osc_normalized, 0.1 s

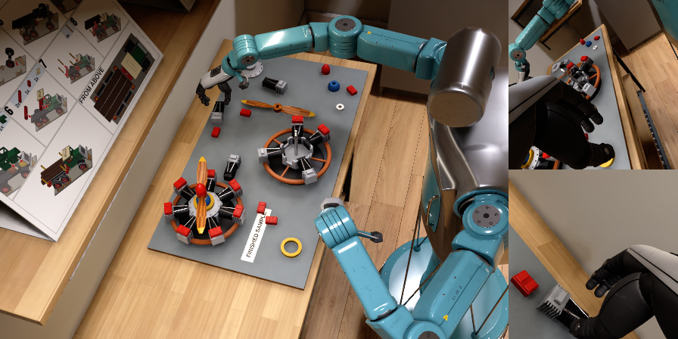R 748 -336 78, 0 0 -100, 100 -7 0, 44, tips 15 18 124, 21 77 126, 4 77 126. L 418 203 214, 0 0 -100, -7 100 0, 28, tips 15 -25 125, 22 -68 126, 4 -68 126. Base. Camera 491 908 1427, 8 -59 -81, -100 -3 -7

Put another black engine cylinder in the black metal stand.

[0.003, 0.002, -0.065, 0.000, 0.000, 0.000, 0.07, 0.000, 0.000, 0.000, 0.000, 0.000, 0.000, 0.000, 0.000, 0.000, 0.000, 0.000, 0.000, 0.000, 0.000, 0.000, 0.41, 0.000, 0.000, 0.000, 0.000, 0.000, 0.000, 0.000, 0.000, 0.000, 0.000, 0.000, 0.000]
